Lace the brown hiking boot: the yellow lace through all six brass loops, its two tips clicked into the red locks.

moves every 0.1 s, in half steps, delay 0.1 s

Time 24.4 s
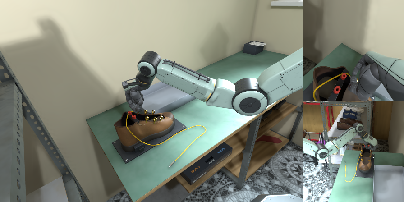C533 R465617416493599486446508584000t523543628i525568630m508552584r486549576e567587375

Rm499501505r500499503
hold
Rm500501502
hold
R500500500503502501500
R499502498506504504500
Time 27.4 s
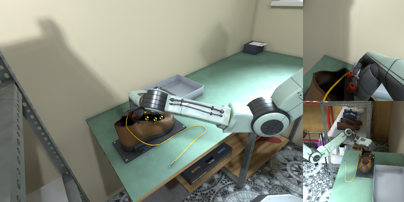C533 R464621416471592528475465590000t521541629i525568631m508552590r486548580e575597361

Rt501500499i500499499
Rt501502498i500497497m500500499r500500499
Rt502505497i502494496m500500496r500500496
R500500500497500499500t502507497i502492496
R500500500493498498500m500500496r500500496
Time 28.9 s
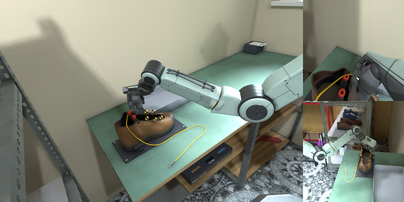C533 R464620416482598489457502590000t522545627i525566632m508552577r486550569e570590372

R506504498490494495500
R508508504495496498500t501504499i502493496
R510510505t501503499i501496498
R511510507t501504499i501495498
Rt501505498i500494497
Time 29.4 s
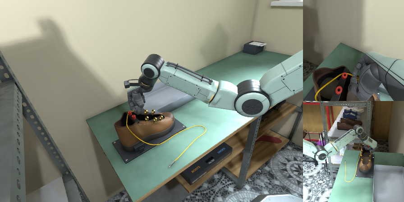C533 R466621415486597479452512587000t522543628i526564631m508554576r486552567e569589376

Rt501506498
Ri501493496
Rt501507497
hold
hold
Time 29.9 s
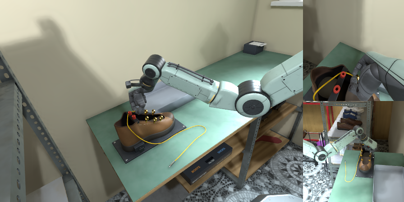C533 R467621416486597479452512587000t522544628i525564631m508554576r486552567e570589376

R500504500t501504499i501495498
Rt500501500i500499500
Rt500499500i500501500
R500502500
Rt500499500i500501500
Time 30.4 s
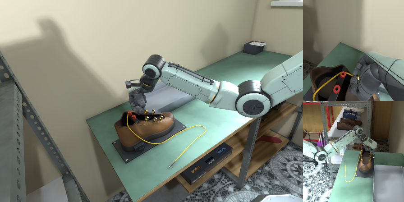C533 R467621416486597479452512587000t521542628i525565631m508554576r486552567e570589376

Ri499501500
Rt500496500i499505501
Rt501492500i499512500m500499505r500498504
Rt501490500i498515500m500500507r500497507
Rt501495501m500500507r500497509
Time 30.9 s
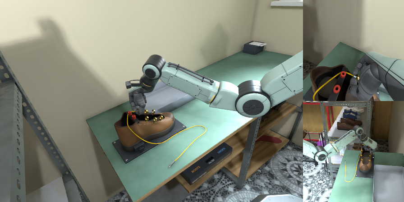C533 R467622416486597479452512587005t521538628i524570630m508554577r486551568e570590376

R503500501497500503500t500500501i499502500m500500507r500499507
R505502502496500506500t500503500i500498500m500499506r500500505
R508506505493498511500t500502500m500499505r500500503
R512508509490496514500
R515512512489496517500
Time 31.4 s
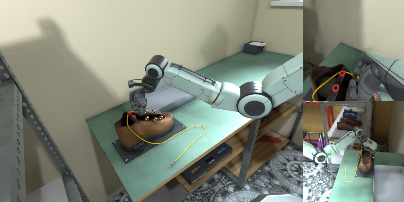C533 R467622416482595476451512586012t522535628i523578630m508553588r486549579e573592376

R512510510491498516500
R509508507493498511500
R505506502494498507500
hold
R501500502
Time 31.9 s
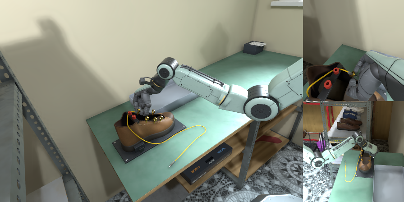C533 R470625418472590468448513584011t522535629i523578630m508553589r486548579e580597378

hold
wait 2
R500498500t500501500i500497500
R501496502t500503500i501496500
R501498502i501495500
Rt500503500i501495500
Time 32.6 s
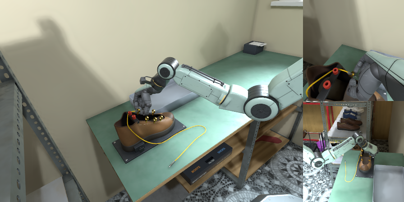C533 R470624418472590468448514584009t522536629i524576630m508553589r486548579e580597379

Ri500496501
Rt500502500i500496501
Rt500502500i500495500
Rt500503500i501494500
Rt500504500i501494500
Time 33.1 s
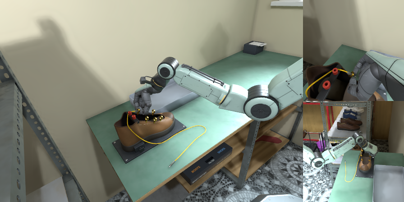C533 R470624419472590468448514584002t522540629i524569631m508553589r486548579e580597379

Rt500505500
Rt500500499i500499499
R500500500501500502500t500502498i500496497m500500499
Rt501505497i501494496m500499496r500500496
R500500500499498503500t501503498i501496498
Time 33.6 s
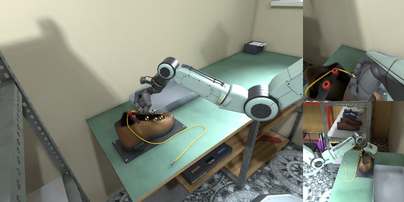C533 R470624419471590468448513584000t522542629i525565631m508553589r486548579e580597379

R501500502498496507500t501503499m500500496
R503502501497494510500m500500496r500500497
R503502501496496508500m500500496r500500497
R503500501498498505500m500500496r500500497
Rr500501497
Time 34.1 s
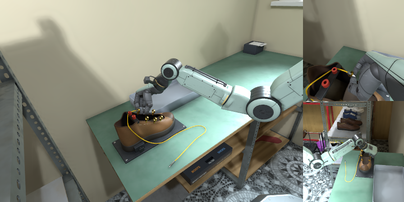C533 R470625419467588465444512582000t523542628i525564631m508552582r486549574e583598379

hold
Rm500501499r500502498
hold
Ri500497499
R499502498t500501500i500499500r500499500
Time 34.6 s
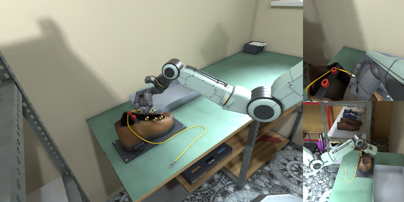C533 R470625419466587465444511582000t523542628i525564631m508553579r486551570e583599379

Rt500499500i500501500m500499501r500499501
R500500500
Rt500499500
Rt500499500i500501500
Rt500496500i500503500
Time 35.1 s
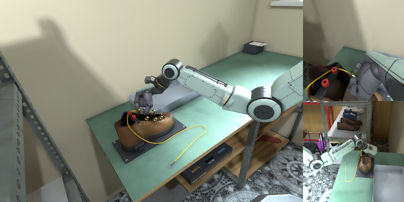C533 R470625419466587465444511582000t522541629i525566631m508552580r486550571e583599379

Rt500494500i499509499m500500503r500499503
Rm500500506r500499505
Rt500499500m500500507r500499506
R500498500501500497500t500502500m499500505r500500505
R497498499504502492500t500503500m499500503r500500504
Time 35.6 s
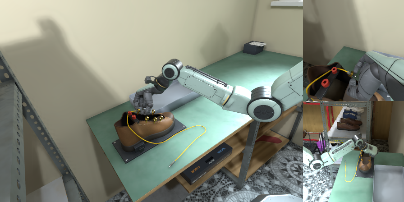C533 R470625419467587465444511582008t522536629i524575630m508552587r487548577e583599379

R497498497503504490500
R499498498502504493500m500501501
R500500500502504495500
hold
Rm500500501
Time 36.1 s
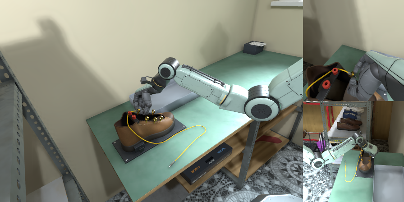C533 R470624419471590468447513584006t522538629i524575630m508553589r487549580e580597379

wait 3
R500498500t500502500i500497500
Rt500504500i500496500
R500498500i500495500
Rt500503500i501495500
R499500498t500503500i500495500
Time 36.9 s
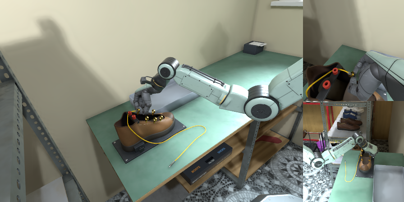C533 R470624419471590468447513584001t522541629i524571630m508552590r487549580e580597379

Rt500503500i500495500
Rt500504500i500498500
Rt500501499i500499499
R500500500t501503497i501496497m500500498r500500498
Rt501504497i501495497m500500496r500500496
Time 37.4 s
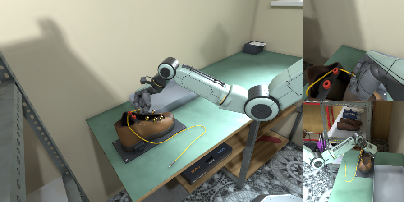C533 R470624418471590468447513584000t521543629i525567631m508552590r487549579e580597378

R503500501498500501500t501502498i500498499
R505502502495500504500t501503499i500498500m500500496r500500496
R508506505493500509500m500500496r500500497
R514508508492502512500m500500496r500500497
R514508510493502511500i501497499m500500496r500501497
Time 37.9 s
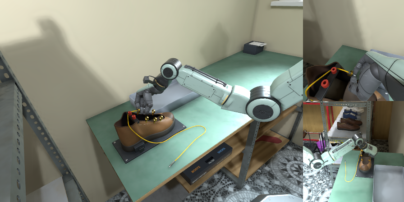C533 R471625419467587464447514583000t522544628i525566630m508553583r487549574e582598379

R511506507495502508500
R508506504498502501500
R506506504502500495500
R503506503504500494500
R503506503504500494500m500501499r500501499
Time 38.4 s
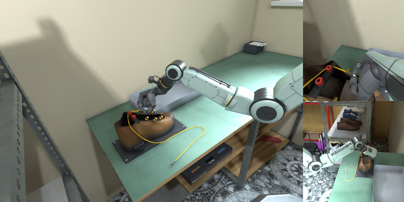C533 R474627421465586463447514584000t522544628i525566630m508553580r487550571e586600379

hold
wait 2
R500500500t500502499i500498499
Rt500500499i500499500
Rt500499500i500501500
Rt500499500
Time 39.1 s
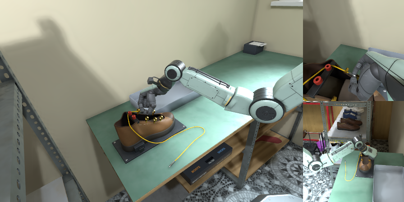C533 R474628421466587464448514584000t522543628i525566631m508554579r486551570e586600379

Rt500499500i500502500
Rt500499500
Rt500495500i499505500m500500501r500500501
Ri499506500m500499505r500499505
R497496497502500499500t500497500m500500507r500499506
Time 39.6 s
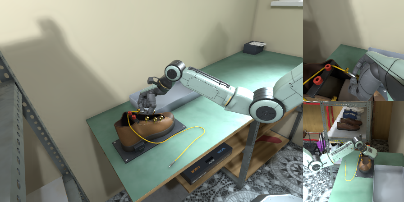C533 R474628421466587464448514584003t522539628i525571631m508553580r486551571e586600379

R492494495503500497500m500500507r500499506
R486490490504500494500m500500505r500499505
R480488486504500492500m500499503
R483490489504500494500
R489494493503500497500m500500501
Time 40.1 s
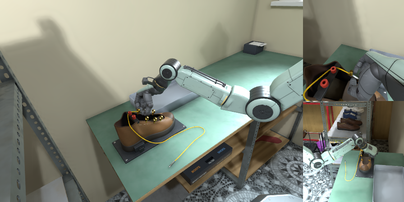C533 R471625419470590467448514584006t522538628i524574631m508552589r487549579e582598379

hold
R499498498
hold
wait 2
R501498502t500503500i500496500
R501498502502502499500t500505500i500495500
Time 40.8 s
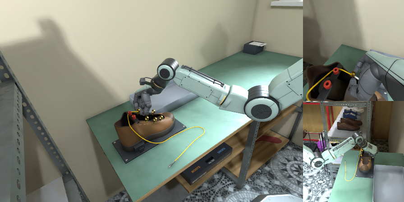C533 R470625418471590468448513585006t522538628i524574631m508552589r487549579e580597378

Ri500495500
R500502500t501503500i501495500
R500502500t501503500i501495500
Ri501495500
Rt500504500i500500499
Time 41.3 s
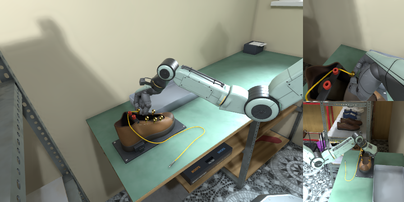C533 R470625418471591469449513585000t522543629i525567631m508552589r487549579e580597378

Rt500501499i500497498
Rt501503497i501496497m500500498r500500498
Ri501494497m500500496r500500496
R503498501501500497500t501504498i501494497
R504498500502500495500t501505498i501494497m500500496r500500497
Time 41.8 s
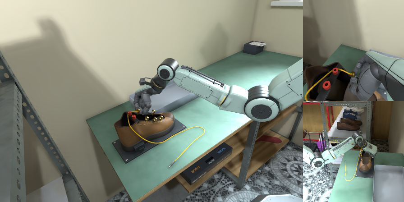C533 R470625419471591469449513585000t522544628i525566630m508553586r487549576e580597378

R506502504505502490500t500503499i500497499m500500496r500500497
R509506507507502489500m500500496r500500497
R512508509505502492500m500500496r500501497
R512510509504500492500m500500497r500501497
R511510507502500495500t501503499r500501498
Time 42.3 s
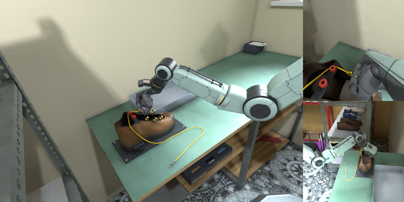C533 R473627420478594473451513586000t522544628i525565630m508553580r487549572e579596378

R508508505
R505504502502500499500
R503500501
hold
hold
R500500500r500501500
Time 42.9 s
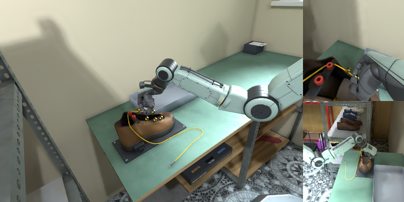C533 R474628421480595475451513586000t522544628i525565630m508553579r487550570e579596378

R500502500t500500499i500501499m500500502r500500502
Rt500495500i499507500m500498505r500499506
R500498500t500492502i498511500m500500509r500499507
Rt500493501i498511501r500499506
Ri499506500r500499504
Rm500500502
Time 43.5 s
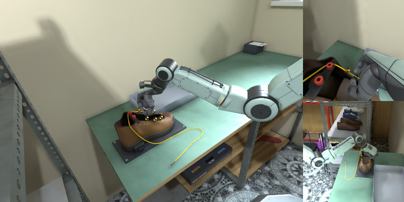C533 R474628421480595475451513586009t522536629i523577631m508552588r487549578e579596378

hold
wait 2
R503502503499500503500
R508506505496500506500
R514512510493498509500
R517514511491498512500
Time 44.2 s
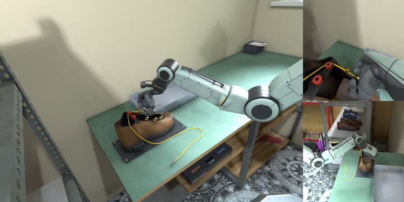C533 R475628422478594473451513586010t522535629i523578630m508552589r487548580e581597378

R516512509493500511500
R511508507496500508500
hold
hold
hold
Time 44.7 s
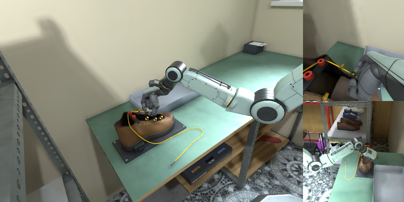C533 R478631424471591469449513585010t522535629i523578630m508552589r487548580e586601379

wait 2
R503500501t500504500i500497500
Rt500505500i500495500
hold
Ri500495500
R500502500i500495500
